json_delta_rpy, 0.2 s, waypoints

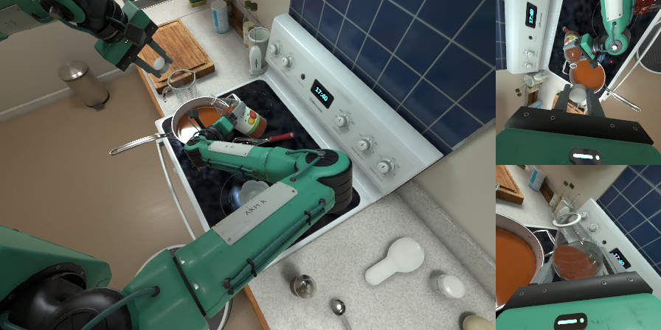R 674 -194 197, 96 -17 -22, 6 -64 77, 83. L 561 -78 455, 34 -22 -91, -77 49 -41, 32. Camera 189 -406 823, 43 16 -89, 28 -96 -3

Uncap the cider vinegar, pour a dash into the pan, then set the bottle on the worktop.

{"right": {"position": {"x": -0.2, "y": 0.3, "z": 1.2}, "rotation": {"roll": -0.5, "pitch": -0.3, "yaw": 0.0}, "grip": 0.66}, "left": {"position": {"x": -1.2, "y": -0.6, "z": 0.5}, "grip": 0.00}}
